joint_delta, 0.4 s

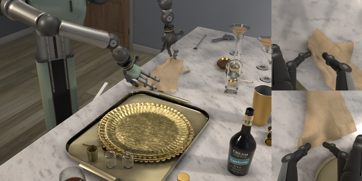R joints 88 -15 -111 64 -40 15 139, 487 293 25, -7 51 -86, 81 54 25, 32, tips 0 -25 145, 23 103 129, 0 24 147, -23 101 131. L joints 13 120 -56 118 -36 0 -80, 293 616 50, 13 14 -98, 99 -7 12, 30, tips 0 24 145, 23 -101 131, 0 -23 147, -23 -99 132. Torso joints 811. Camera 1801 -417 861, -77 40 -50, 46 89 0

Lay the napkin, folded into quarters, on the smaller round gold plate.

R495529522597489432531501t500499500i500501500m500501501r500502498 L423460695396352623540501t500500501i500498498m500500500r500497497
